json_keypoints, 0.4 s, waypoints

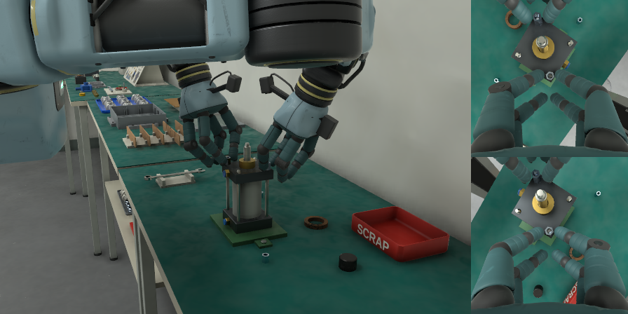R 445 -71 121, -23 35 -91, 85 53 -1, 13, tips 18 -15 130, 19 14 130, -19 10 129, -19 -10 129. L 373 14 122, 19 -31 -93, -85 -53 0, 13, tips 19 15 130, 19 -15 130, -19 -10 128, -19 9 128. Base. Camera 120 -714 359, 35 89 -29, 93 -36 -1
{"right": {"points": [472.6, -112.9, 229.9, 431.4, -79.8, 120.9, 459.3, -62.2, 120.7], "thumb": [18.3, -14.9, 129.6], "index": [18.6, 14.3, 130.1], "middle": [-18.6, 10.4, 128.6], "ring": [-18.6, -10.4, 128.7]}, "left": {"points": [349.9, 51.0, 234.3, 358.8, 5.6, 122.4, 386.9, 23.2, 122.4], "thumb": [18.9, 14.7, 130.0], "index": [18.6, -14.7, 129.9], "middle": [-18.6, -10.3, 128.5], "ring": [-18.6, 9.0, 128.2]}, "base": [0.0, 0.0, 0.000]}

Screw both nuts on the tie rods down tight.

{"right": {"points": [503.4, -49.2, 230.2, 454.0, -67.3, 121.3, 452.0, -37.9, 121.3], "thumb": [18.3, -13.0, 130.6], "index": [18.6, 12.2, 131.2], "middle": [-18.6, 11.7, 130.8], "ring": [-18.6, -11.9, 130.8]}, "left": {"points": [320.0, -5.5, 234.1, 365.1, -17.9, 122.6, 362.9, 12.2, 122.5], "thumb": [18.9, 12.8, 131.0], "index": [18.6, -12.9, 130.9], "middle": [-18.6, -11.0, 131.4], "ring": [-18.6, 11.3, 131.1]}, "base": [-0.1, 0.0, 0.000]}
